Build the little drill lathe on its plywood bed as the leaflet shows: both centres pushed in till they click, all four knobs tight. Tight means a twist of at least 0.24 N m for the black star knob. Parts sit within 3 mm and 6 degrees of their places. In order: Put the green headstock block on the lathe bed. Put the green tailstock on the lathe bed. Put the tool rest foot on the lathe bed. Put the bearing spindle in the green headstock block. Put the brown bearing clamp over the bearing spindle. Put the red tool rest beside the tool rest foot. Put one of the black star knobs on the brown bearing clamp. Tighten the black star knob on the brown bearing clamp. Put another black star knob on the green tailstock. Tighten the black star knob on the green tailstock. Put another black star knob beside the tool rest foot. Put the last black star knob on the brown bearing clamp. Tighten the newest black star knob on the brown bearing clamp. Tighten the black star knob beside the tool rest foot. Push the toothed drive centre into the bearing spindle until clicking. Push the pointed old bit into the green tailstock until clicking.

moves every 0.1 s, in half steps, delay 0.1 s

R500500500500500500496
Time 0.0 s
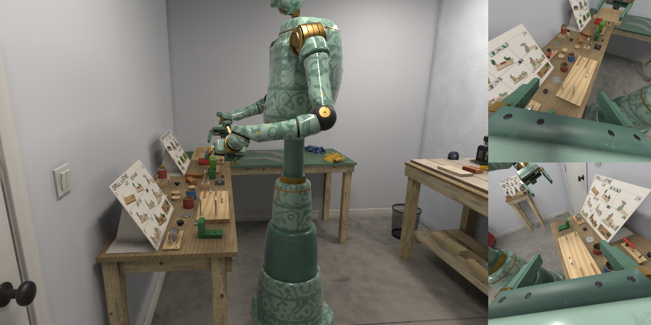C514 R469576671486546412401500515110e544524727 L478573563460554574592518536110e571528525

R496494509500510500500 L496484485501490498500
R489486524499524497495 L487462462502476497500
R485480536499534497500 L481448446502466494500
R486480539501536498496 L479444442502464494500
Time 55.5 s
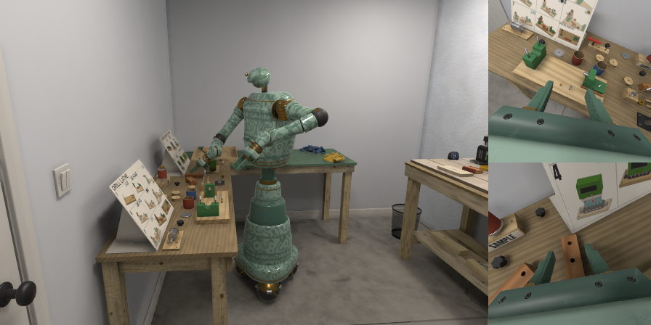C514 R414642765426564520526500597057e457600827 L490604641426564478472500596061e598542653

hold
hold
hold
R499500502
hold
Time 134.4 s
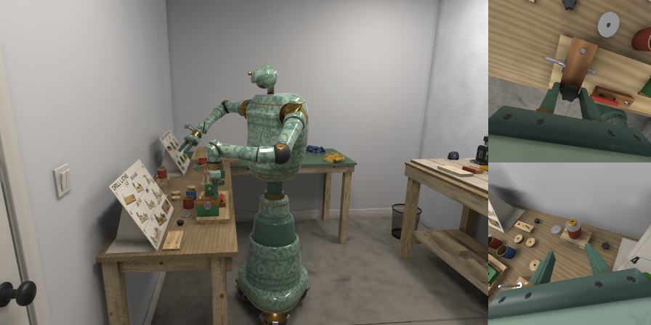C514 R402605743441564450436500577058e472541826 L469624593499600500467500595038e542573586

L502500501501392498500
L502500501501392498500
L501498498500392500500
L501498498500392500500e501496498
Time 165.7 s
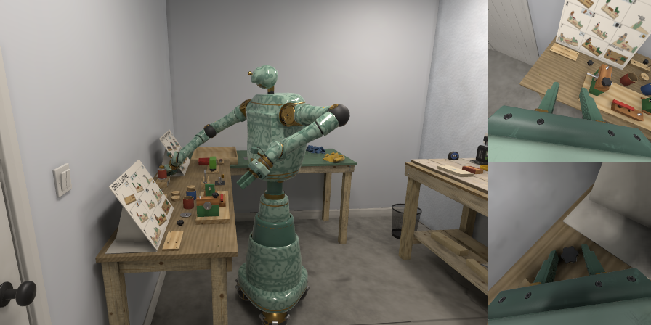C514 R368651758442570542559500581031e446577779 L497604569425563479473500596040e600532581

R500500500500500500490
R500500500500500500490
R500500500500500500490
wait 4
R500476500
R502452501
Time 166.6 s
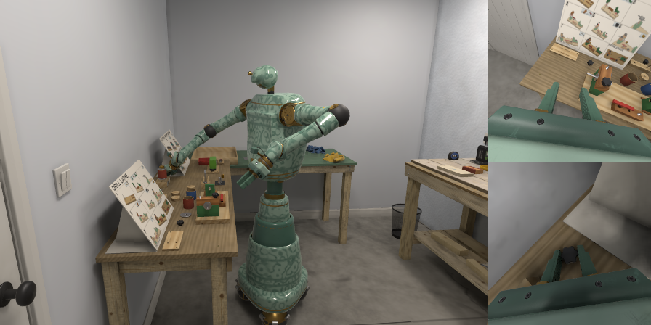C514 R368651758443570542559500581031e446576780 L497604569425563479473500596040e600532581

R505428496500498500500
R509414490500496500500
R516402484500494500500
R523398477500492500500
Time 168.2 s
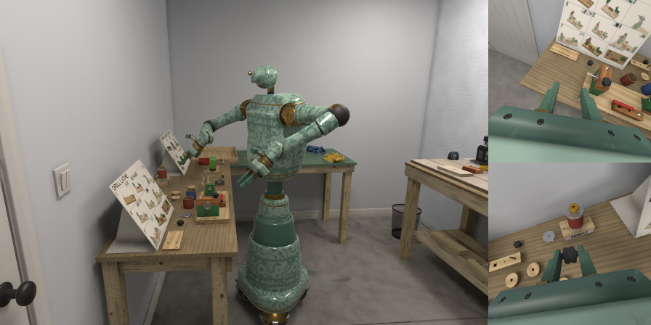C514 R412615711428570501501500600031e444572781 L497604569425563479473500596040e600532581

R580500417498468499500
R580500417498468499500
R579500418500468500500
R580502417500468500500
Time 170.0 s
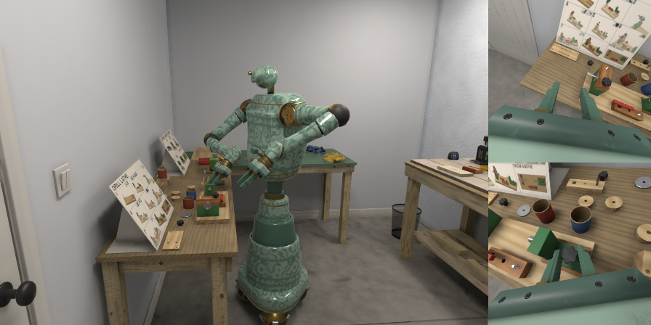C514 R455636666440570461445499583031e450587748 L497604569425563479473500596040e600532581

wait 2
R496504499499500497500
R494508498498500496500
R496510499
R499510502
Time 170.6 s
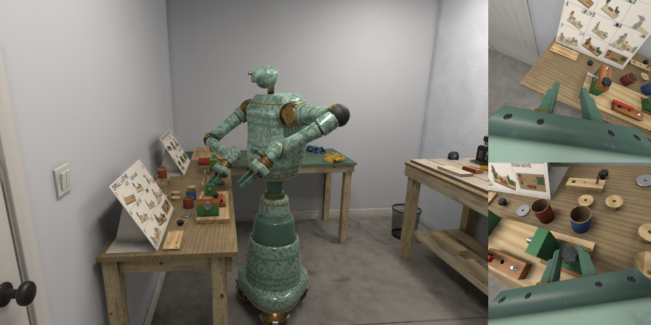C514 R454637665441571460445501583031e449587749 L497604569425563479473500596040e600532581

R499512502
R500510500498500499512
R502506501
R502502501500500500500
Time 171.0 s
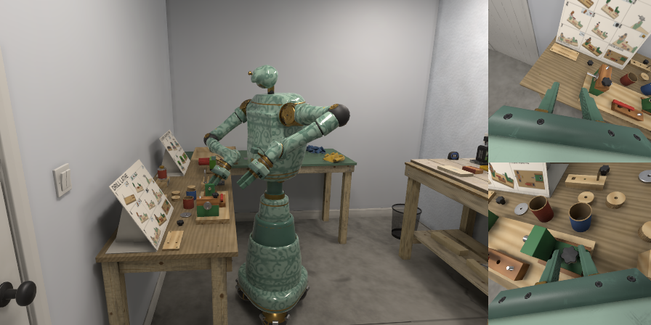C514 R454639665442571460445502583043e450587749 L497604569425563479473500596040e600532581

hold
R500498500
hold
hold
hold
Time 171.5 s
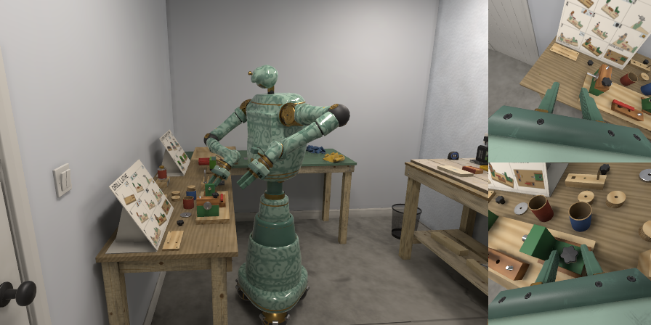C514 R454639665442571460445502583043e450587749 L497604569425563479473500596040e600532581

R507480504503498499500
R512464508505496496500
R510470507512490489500
R504488501518484483503
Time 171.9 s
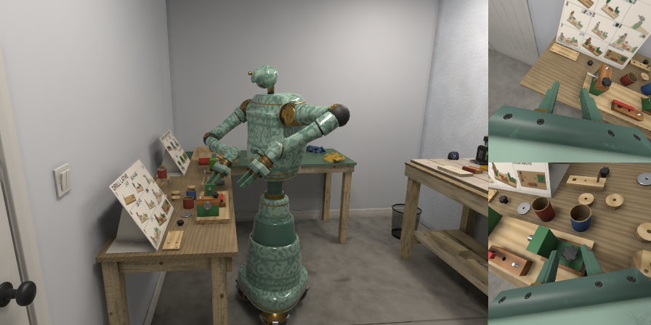C514 R455634667446574461442500581043e448585750 L497604569425563479473500596040e600532581

R501496498522482481500
R500500500522482481504
R500498500522482481500
R500498500522482481500
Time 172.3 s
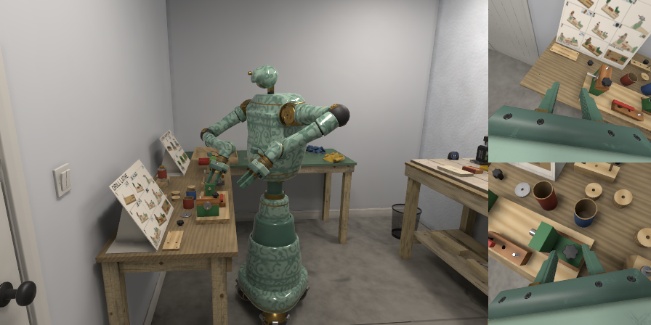C514 R456634666461587468431496572047e444578748 L497604569425563479473500596040e600532581

R500498500522482478500
R500498500522482478500
R500496500522482481500
R500496500522482481503
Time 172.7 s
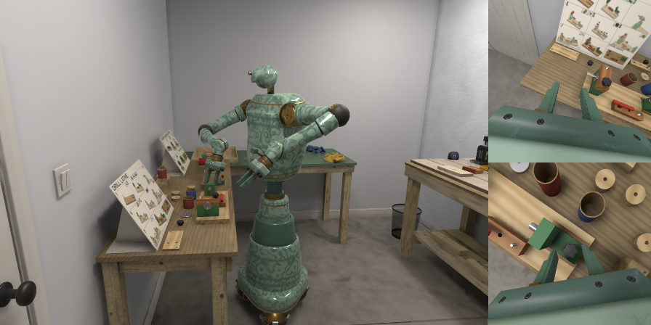C514 R455634666478595479421496561047e441572745 L497604569425563479473500596040e600532581

R500496500522482481500
R499496502522482481500
R499494502521482480500
R499494502520482482500
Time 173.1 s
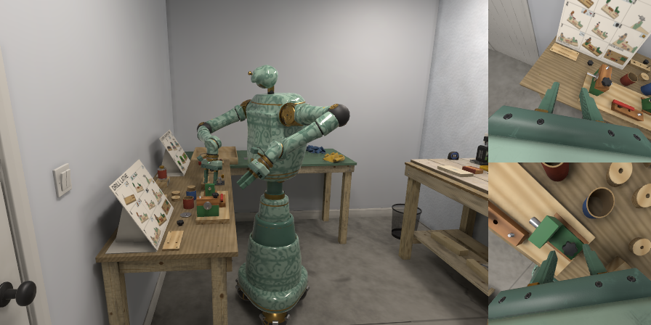C514 R455633666495600493413499549050e441568740 L497604569425563479473500596040e600532581

R499496502512488489500
R500498500505496496500
hold
hold
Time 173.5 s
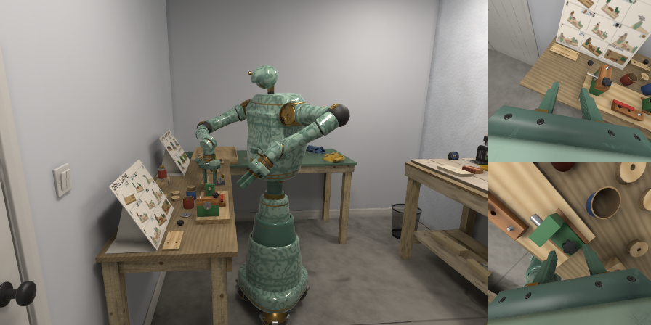C514 R455633666500600499410500544050e441567738 L497604569425563479473500596040e600532581

R502516501500500500497
R502530501500500500493
R502536501
R502532501
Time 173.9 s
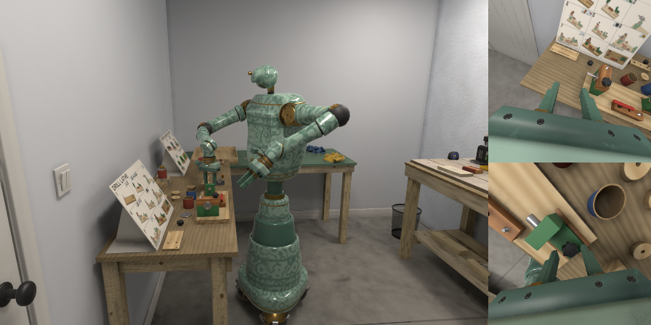C514 R455638666500600499410500544043e442570737 L497604569425563479473500596040e600532581

R501520503
R499506502501502503500
hold
R500500500500500500460
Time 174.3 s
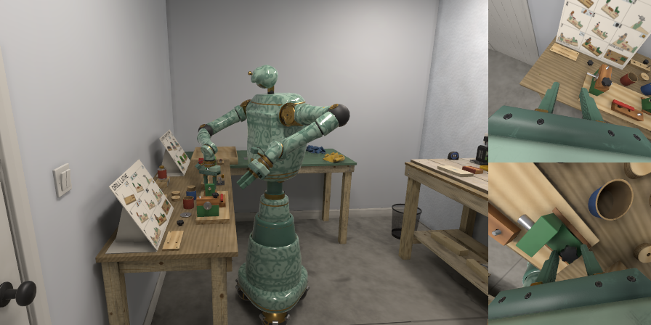C514 R455640666499600500411499545043e443572737 L497604569425563479473500596040e600532581

R502500501500500500460
R502500501500500500460
hold
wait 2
R502502501500506500500
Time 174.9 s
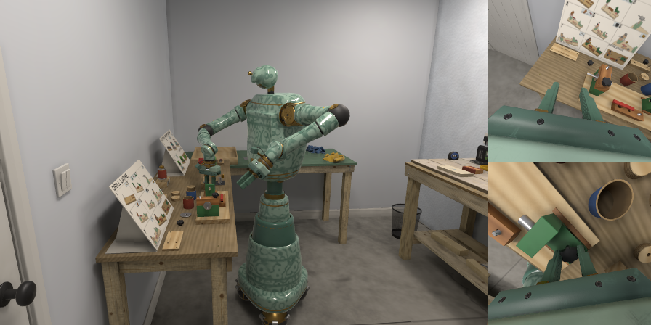C514 R455641666499600500411499545030e443572737 L497604569425563479473500596040e600532581

R502502501500544500500
R502502501500582500500
R502502501498602499500
R502502501498606499500
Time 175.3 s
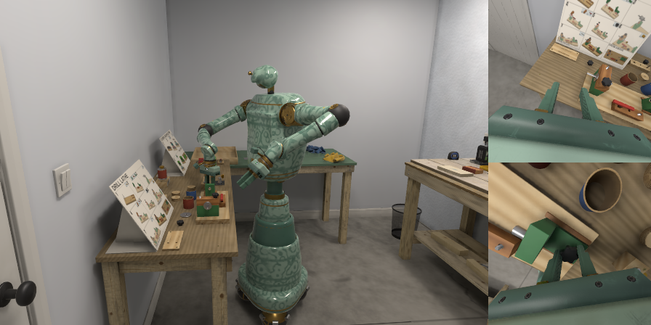C514 R455641666499600500435500576030e443571737 L497604569425563479473500596040e600532581

R502502501500606500500
R502502501498606499500
R502502501498606499500
R502502501498608499500
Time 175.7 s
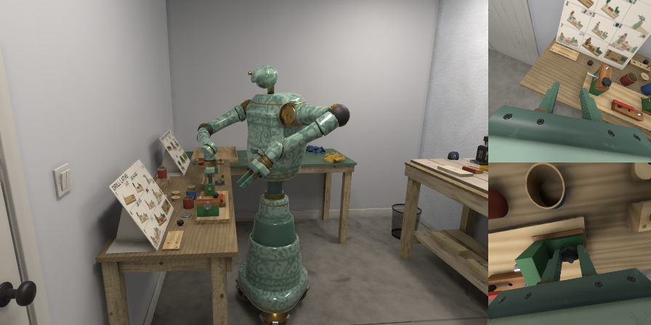C514 R455641666499600500508500600030e442570736 L497604569425563479473500596040e600532581

R502502501498608499500
R502502501500606500500
R501502503499606502500
R501502503499606502500
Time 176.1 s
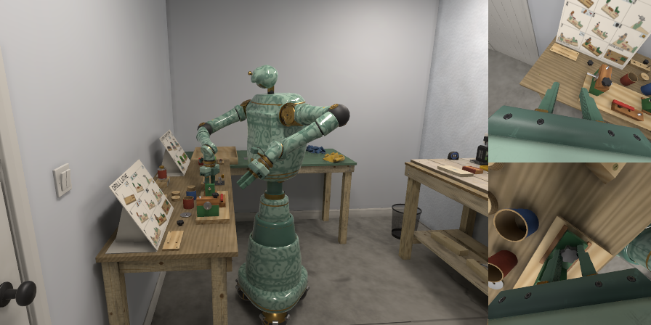C514 R455641666499600500576501565030e442569736 L497604569425563479473500596040e600532581

R501502503500606500500
R501502503500606500500
R501502503499606502500
R501502503499606502500
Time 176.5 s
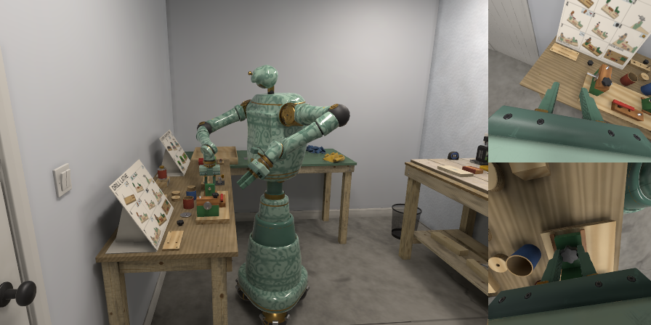C514 R455641666499600500600501493030e442567736 L497604569425563479473500596040e600532581

R501502503500608500500
R501502503500608500500
R501502503500606500500
R501502503500606500500
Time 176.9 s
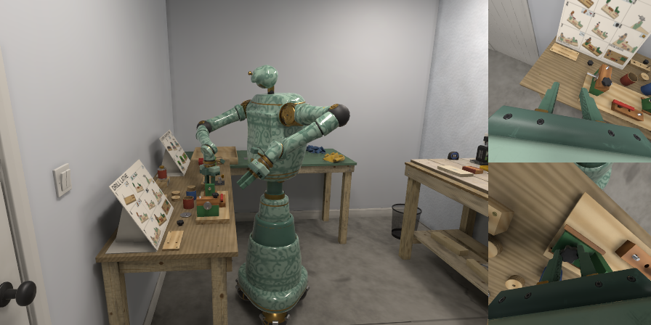C514 R455641666499600499565500424030e441566735 L497604569425563479473500596040e600532581

R501502503500606500500
R501502503500606500500
R502502501500606500500
R502502501500600500500
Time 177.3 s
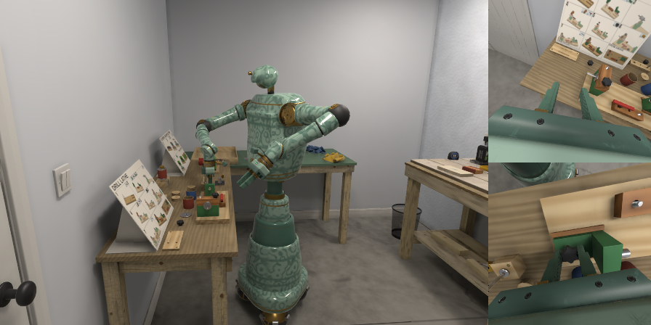C514 R455641666499600500493500400030e441564734 L497604569425563479473500596040e600532581

R502502501500564500500
hold
hold
hold
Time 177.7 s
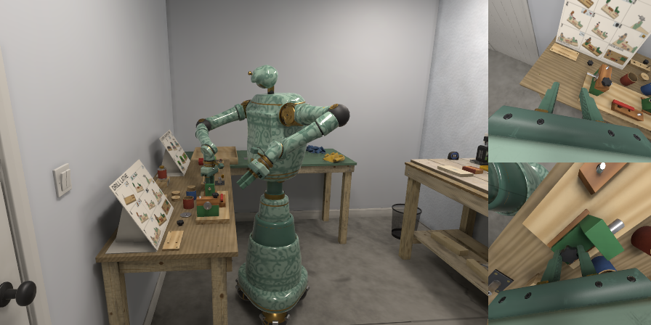C514 R455641666499600500457499410030e441563734 L497604569425563479473500596040e600532581

R502502501500500500510
R502502501500500500508
hold
hold
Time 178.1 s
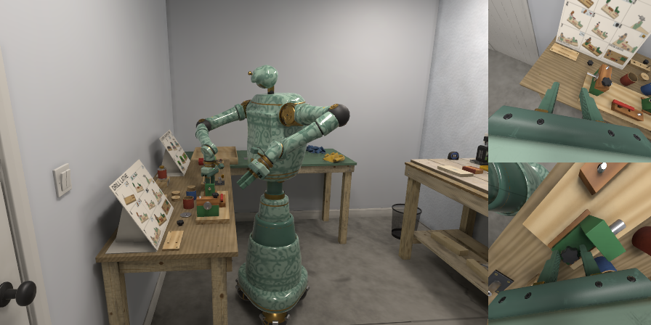C514 R456641666499600500457500410038e441563734 L497604569425563479473500596040e600532581

R499498502500476500500
R499498502500434500500
R500498500500404500500
R502500501500392500500
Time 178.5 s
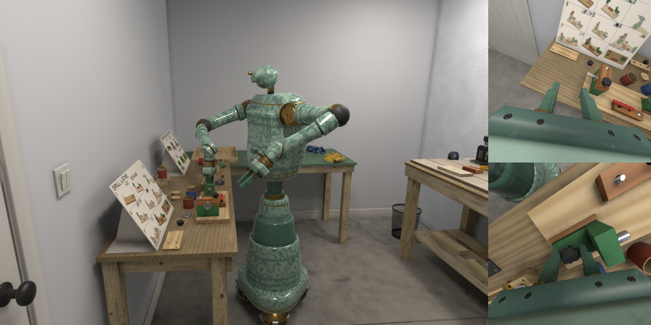C514 R455641666499600500497500400038e441564735 L497604569425563479473500596040e600532581

R502500501500392500500
R500500500500392500500
R500500500500392500500
R500500500500392500500
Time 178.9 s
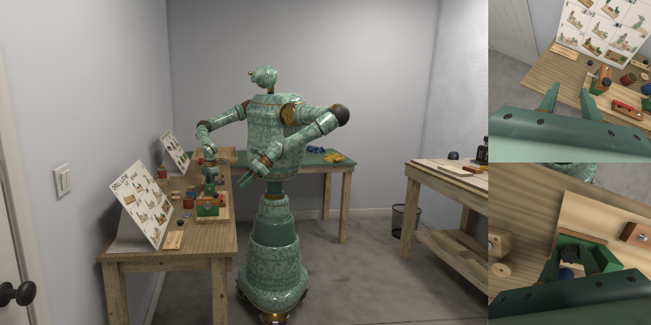C514 R455641666499600499570500429038e441566735 L497604569425563479473500596040e600532581

R502498501500392500500
R500498500500392500500
R500500500502392501500
R500500500502392501500
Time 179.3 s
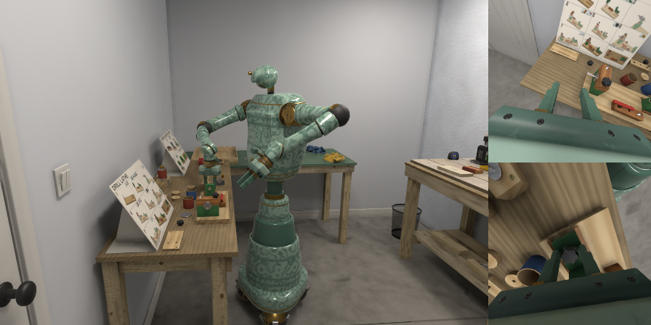C514 R455641666499600500600501501038e442568736 L497604569425563479473500596040e600532581

R502500501500392500500
R502500501500392500500
R499500502500392500500
R500498500500392500500
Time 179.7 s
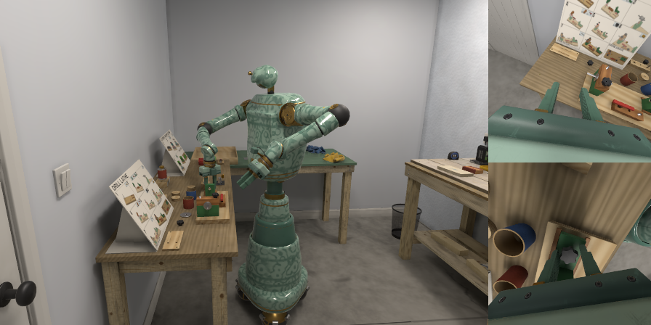C514 R456641667500600500568501573038e442569736 L497604569425563479473500596040e600532581

R500498500500392500500
R500500500499390502500
R500500500499392502500
R502500501500392500500
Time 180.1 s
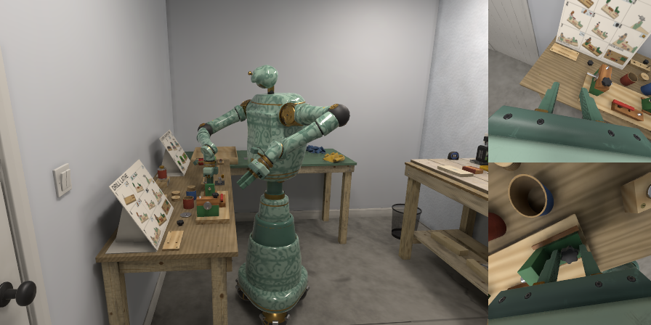C514 R455641666499600499495501600038e443571737 L497604569425563479473500596040e600532581

R502498501500392500500
R500500500500392500500
R499500502500392500500
R502500501500392500500
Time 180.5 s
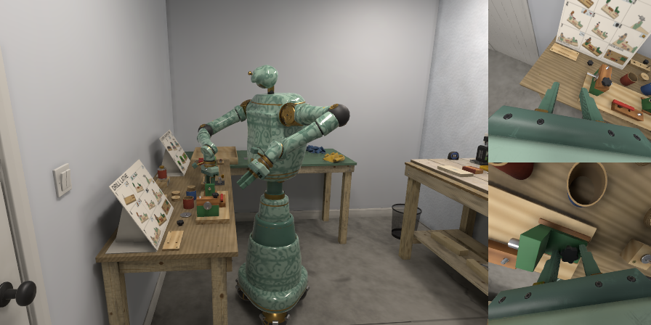C514 R455641666500600499424500565038e443572737 L497604569425563479473500596040e600532581

R502498501500392500500
R500498500500392500500
R500500500500416500500
R500500500499458502500
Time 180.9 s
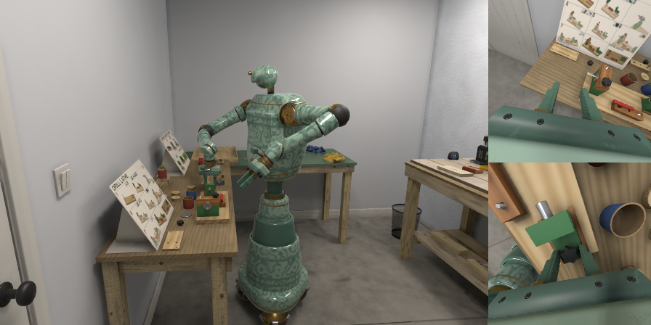C514 R456641666500600500400500497038e444573737 L497604569425563479473500596040e600532581

hold
R499500502500500500500
R500500500500500500462
R500498500500500500500
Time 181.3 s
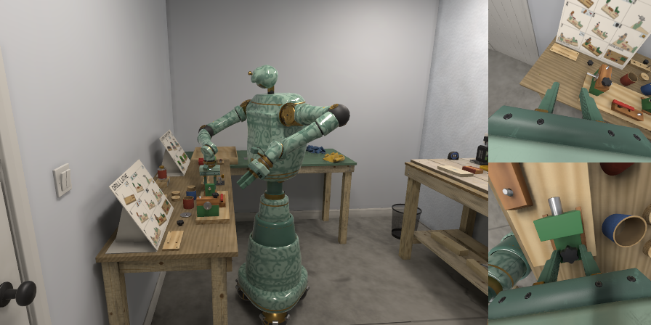C514 R455641666499600499400499492037e444573738 L497604569425563479473500596040e600532581

R502498501
hold
R502498501500524500500
R502498501500568500500
R502498501500598500500
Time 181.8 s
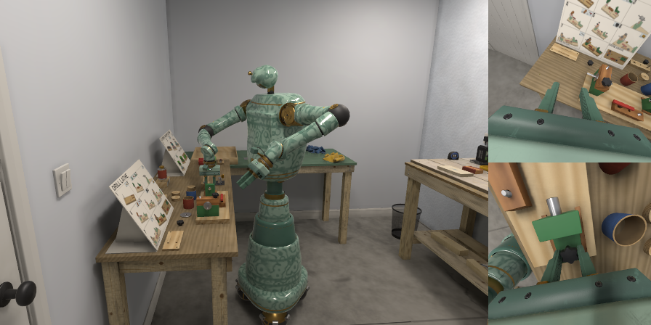C514 R455641666499600499400499505030e443573737 L497604569425563479473500596040e600532581

R502498501500606500500
R502498501500608500500
R500498500500608500500
R500498500498608499500
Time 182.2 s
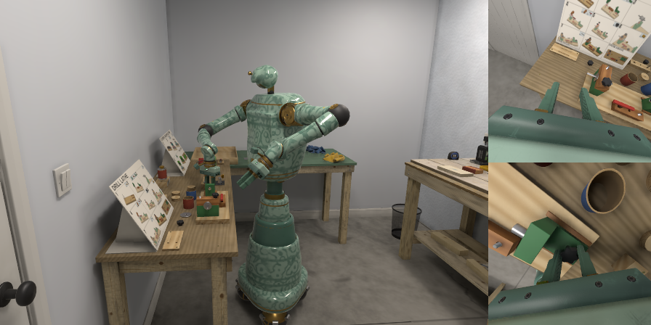C514 R455641666499600500434500575030e443572737 L497604569425563479473500596040e600532581

R500498500498610499500
R500498500500610500500
R502498501500608500500
R502498501497608501500
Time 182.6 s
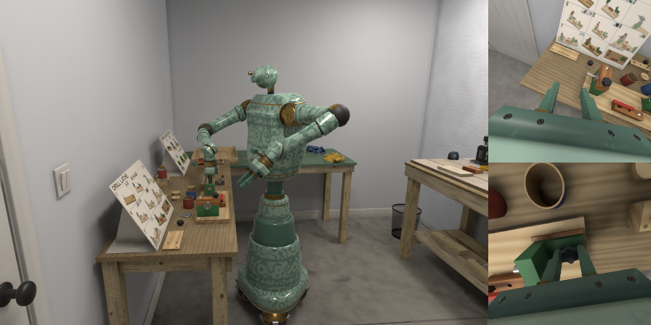C514 R455641666499600500508500600030e443570736 L497604569425563479473500596040e600532581

R501498503499608502500
R501498503498608499500
R501498503498608499500
R501498503499608502500
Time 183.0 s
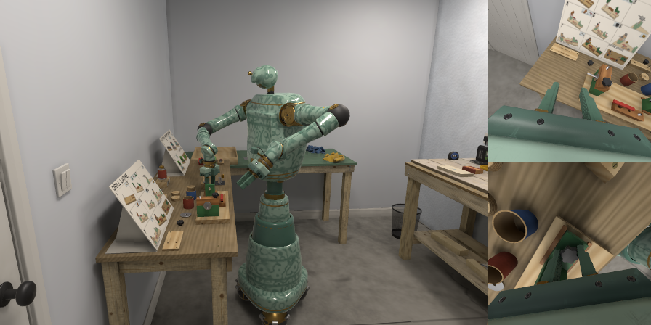C514 R455641666500600499577501563030e442569736 L497604569425563479473500596040e600532581

R501498503500608500500
R501498503500608500500
R501498503500608500500
R501498503500608500500
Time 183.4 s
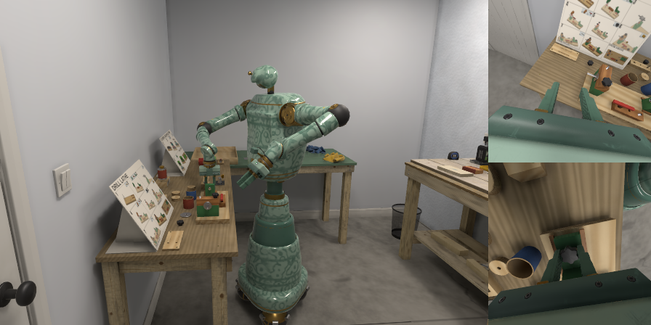C514 R455641666500600499599500488030e442568736 L497604569425563479473500596040e600532581

R501498503500608500500
R501498503500608500500
R501498503500610500500
R501498503500610500500
